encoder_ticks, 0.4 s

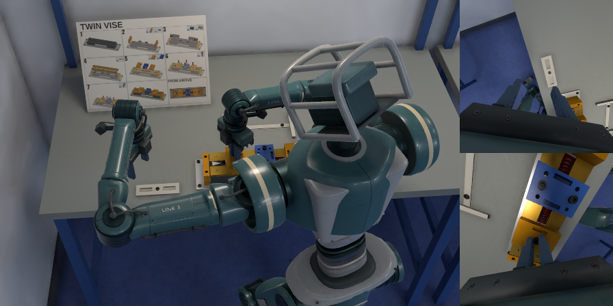R joints 76 -7 -79 87 -104 101 166, 359 122 92, -1 0 -100, -97 -26 1, 12. L joints 106 85 -93 113 -84 101 -111, 363 414 176, 0 0 -100, 66 -75 1, 61. Torso joints 399. Base. Camera -687 597 1409, 60 -26 -75, -41 -91 -1
2915,1972,1149,3040,865,3200,3937,12,3253,3020,984,3334,1095,3192,788,61,399,0,0,2048

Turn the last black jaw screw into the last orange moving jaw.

2943,1977,1121,3042,894,3172,3514,27,3253,3020,984,3334,1095,3192,788,61,399,0,0,2048
